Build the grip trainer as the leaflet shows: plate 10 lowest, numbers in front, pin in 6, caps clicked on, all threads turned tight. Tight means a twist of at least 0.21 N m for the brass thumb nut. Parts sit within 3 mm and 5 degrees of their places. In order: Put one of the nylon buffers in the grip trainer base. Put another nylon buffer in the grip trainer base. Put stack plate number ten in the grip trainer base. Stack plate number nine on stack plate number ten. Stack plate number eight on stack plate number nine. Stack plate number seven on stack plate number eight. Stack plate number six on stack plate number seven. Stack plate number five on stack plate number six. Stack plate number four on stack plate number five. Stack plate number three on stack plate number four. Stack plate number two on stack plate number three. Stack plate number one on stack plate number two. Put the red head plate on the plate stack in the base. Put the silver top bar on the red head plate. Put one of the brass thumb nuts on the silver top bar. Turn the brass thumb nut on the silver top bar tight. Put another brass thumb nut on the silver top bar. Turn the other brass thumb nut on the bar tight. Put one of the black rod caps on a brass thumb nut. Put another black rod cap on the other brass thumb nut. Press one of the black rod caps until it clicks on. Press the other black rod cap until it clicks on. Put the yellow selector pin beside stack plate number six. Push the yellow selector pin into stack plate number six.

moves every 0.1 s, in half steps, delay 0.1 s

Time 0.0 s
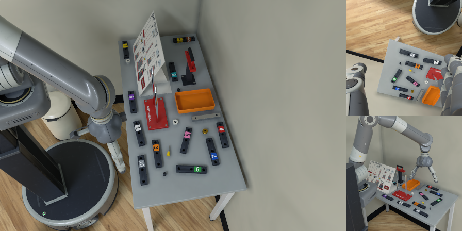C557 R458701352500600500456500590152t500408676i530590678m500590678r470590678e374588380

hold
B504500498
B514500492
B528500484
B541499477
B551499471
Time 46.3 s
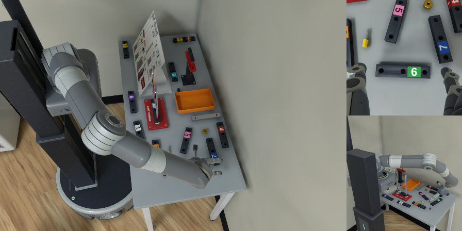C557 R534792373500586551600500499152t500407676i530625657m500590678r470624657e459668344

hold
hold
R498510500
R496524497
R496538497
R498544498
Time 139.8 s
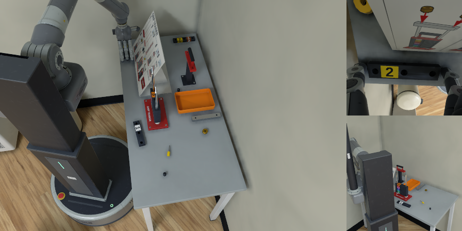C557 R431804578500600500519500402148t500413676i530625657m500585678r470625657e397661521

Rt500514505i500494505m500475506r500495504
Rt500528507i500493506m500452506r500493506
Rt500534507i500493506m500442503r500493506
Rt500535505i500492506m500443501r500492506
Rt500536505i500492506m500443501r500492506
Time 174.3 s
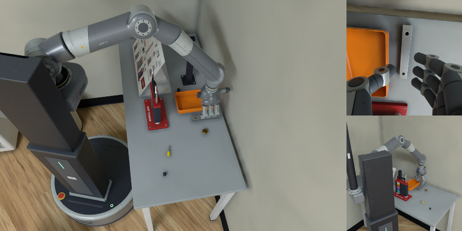C557 R555788450499600500521500402036t500469676i530528678m500528678r470528678e478658452

hold
R500500500
hold
hold
hold
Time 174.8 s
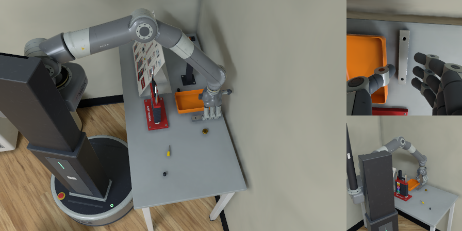C557 R556789450500600500520500402036t500469676i530528678m500528678r470528678e478659452

R498510500
R500526498
R500542498
R500548500
R500542500
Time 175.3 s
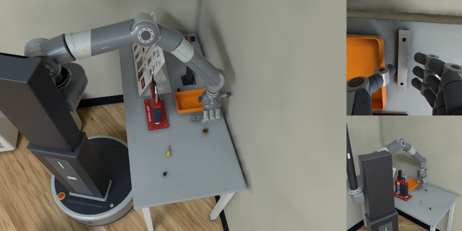C557 R556797450500600500520500402036t500469676i530528678m500528678r470528678e480665452

R500532500
R498522500
R500512500
hold
hold
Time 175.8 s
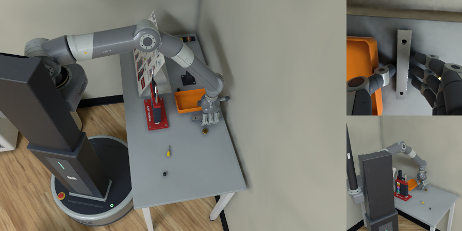C557 R556803450500600500520500402035t500470676i530528678m500528678r470528678e480670451

hold
Rt500509500i500491500m500492500r500492500
Rt500505499i500497499m500498500r500498500
Rt500517494i500491497m500492498r500492498
Rt500526488i500487495m500488496r500488496
R500500500t500528487i500486495m500486495r500486495
Rt500524489i500484495m500486495r500485495
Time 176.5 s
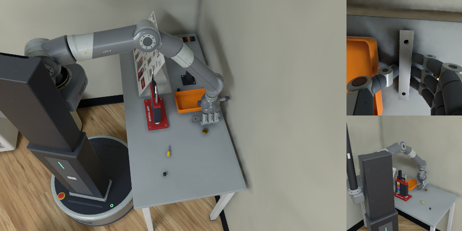C557 R556803450500600500520500402019t500480673i530522677m500522677r470522677e480670451

hold
hold
R500492500r500485495
R500482500
R500468500
R496456501
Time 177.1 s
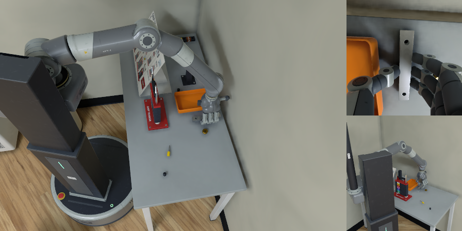C557 R556800450500600500520500402018t500481673i530521677m500522677r470522677e480666452

R486440501500494500500
R474430501500486502500
R456416503500476502500
R438408504498466500500e462386495
R428400506498460500500
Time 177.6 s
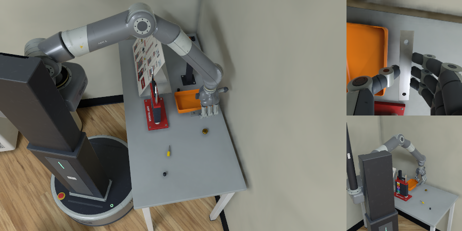C557 R548782450501600500533500406018t500481673i530521677m500522677r470522677e473642452

R424398507500460502500
R424398507500460502500
R424400505498458502500
R424400505498458502500
R424398505499456504500
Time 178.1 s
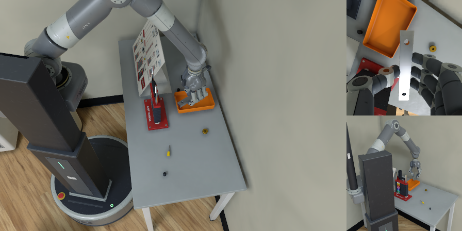C557 R527754452502600500567499426018t500481673i530521677m500522677r470522677e454612448

R424398505499450504500
R424400505500444502500t500522490i500484494m500486495
R420406508500436502500
R416416507498430502500
R412440507498428502500
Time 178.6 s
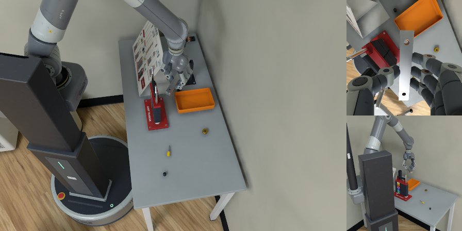C557 R506727454501600501595499470018t500480673i530521677m500522677r470522677e428592439

R412462507498432502500
R429482504499448504500
R452496504499466504500
R476502503500482502500
R492500502500494502500
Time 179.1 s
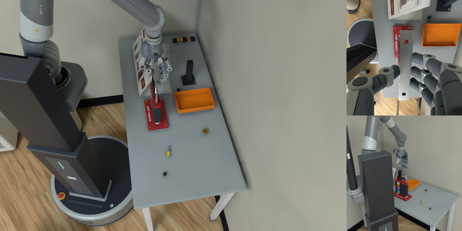C557 R487721455501600500598499519018t500480673i530521677m500522677r470522677e415586435

hold
hold
R500502500500502500500
R498506498500502498500
R496510499499502496500
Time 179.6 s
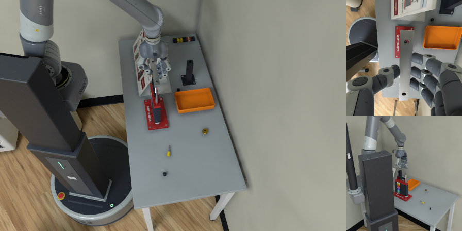C557 R487721455500600500598500519018t500480673i530521677m500522677r470522677e415586435

R496512501499502496500
R496512501
R498510498
R500508498
R500506500
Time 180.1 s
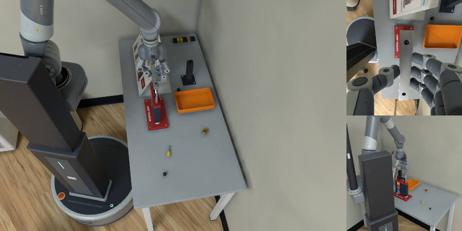C557 R486724455502600500598498518018t500480673i530521677m500522677r470522677e416587436

hold
hold
hold
R500506500t500522491i500483494r500484495
R500514500
R500524500
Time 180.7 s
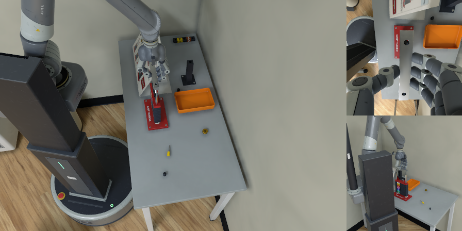C557 R486726455502600500598498518018t500480674i530521677m500521677r470521677e417587436

R500532500
R498532500
R498526500
R500516498500500498500
R500508498t500518493i500488496m500490497r500489496
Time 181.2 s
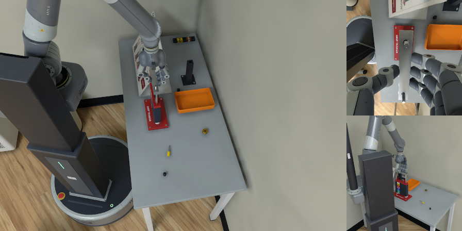C557 R486734455502600500598498518018t500479674i530520677m500521677r470521677e423589438

R498506500t500506498i500496499m500497499r500496499
Rt500499500i500501500m500501500r500501500
R500506500t500498500i500502500m500502500r500502500
Rt500497500i500503500m500503500r500503500
Rt500497500i500503500m500503500r500503500
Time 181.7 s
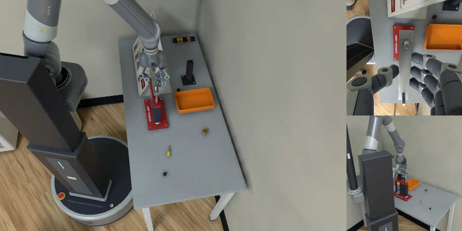C557 R486735455503600500598497518022t500477674i530522677m500523677r470523677e423590438

hold
R500498500t500498500i500502500m500501500
R500486500500498500500t500497501i500502501m500501501r500502501
R506472499500494500500t500494501i500505501m500505501r500505500
R522458498500482500500t500494501i500505501
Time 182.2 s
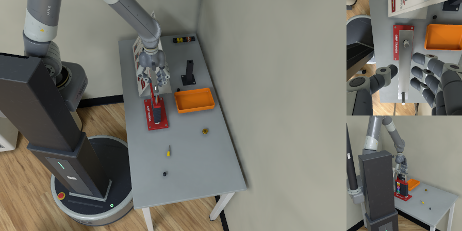C557 R486732455503600500598497520030t500473675i530526678m500526678r470527678e421589438

R542452496500464502500t500495501
R566472491500442502500m500502500r500502500e531510482
R582500484500424502500e562524482
R587534478500418502500i500501500e584538483
R587562476500418500500t500499500e598552480
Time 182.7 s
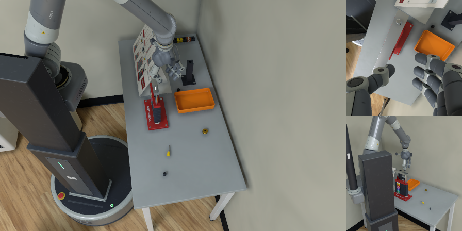C557 R505729451501600501571499570038t500468676i530530678m500530678r470530678e433593433

R584580471500424500500
R579586466500432498500
R575592465500442498500
R572596463500448498500
R572598463500452498500
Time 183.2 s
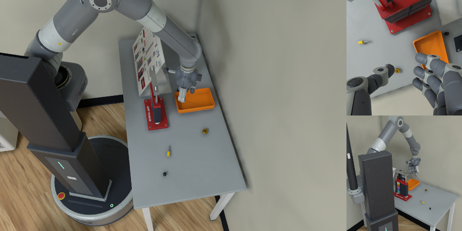C557 R526753442499600501516499599039t500468676i530530678m500530678r470530678e459614426

R572598461500454498500
R570598462500452498500
R568596464500452498500
R566592464499456496500
R561584467499460496500
